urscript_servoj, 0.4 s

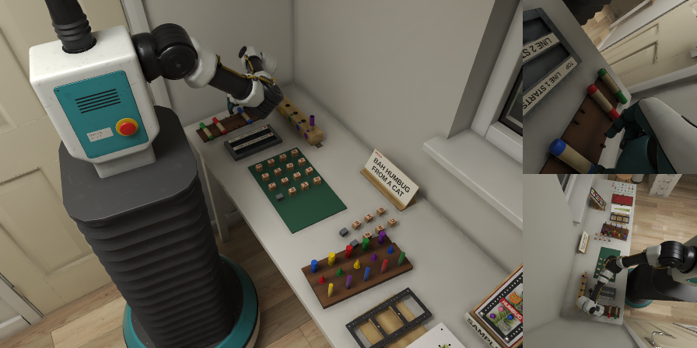R joints 4 43 77 83 -80 -117, 379 -418 811, 33 2 -95, -11 99 -1, 24, tips 15 20 124, 15 74 126, 6 44 74, -10 40 66, -22 39 59. Torso joints 440. Base. Camera -881 -93 1850, 65 -20 -74, -36 -93 -7
servoj([0.0785, 0.7496, 1.3388, 1.4514, -1.4029, -2.0468])
rq_move(192)
set_thumb([0.015, 0.020, 0.124])
set_index([0.015, 0.074, 0.126])
set_middle([0.006, 0.044, 0.074])
set_ring([-0.010, 0.040, 0.066])
set_little([-0.022, 0.039, 0.059])
set_torso([0.440])
set_base([0.000, 0.000, 0.0000])

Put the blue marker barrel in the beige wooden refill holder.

servoj([0.2351, 0.7032, 1.1264, 1.3893, -1.5069, -2.1679])
set_little([-0.021, 0.039, 0.059])
set_base([0.000, 0.000, 0.0003])
